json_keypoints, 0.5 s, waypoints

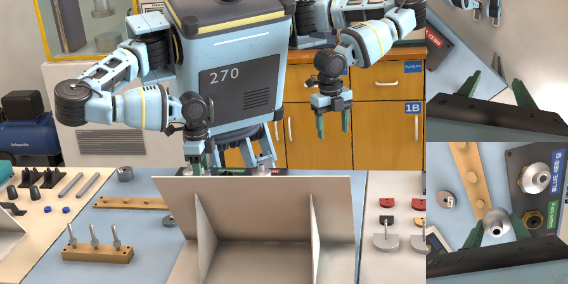R 315 -219 75, 0 -1 -100, -84 54 -1, 55. L 323 189 111, 0 0 -100, -1 100 0, 68. Base. Camera 1818 -601 862, -88 25 -41, 32 94 -12
{"right": {"points": [314.5, -217.6, 194.5, 346.6, -239.0, 74.8, 283.5, -198.1, 74.2]}, "left": {"points": [322.7, 189.1, 231.0, 322.7, 233.5, 111.0, 323.3, 145.2, 110.9]}, "base": [0.0, 0.0, 0.000]}

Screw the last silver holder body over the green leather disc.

{"right": {"points": [264.4, -133.7, 193.2, 297.2, -139.2, 73.3, 232.6, -129.4, 73.0]}, "left": {"points": [323.0, 189.5, 230.7, 322.9, 233.8, 110.8, 323.5, 145.5, 110.7]}, "base": [0.1, 0.0, 0.000]}
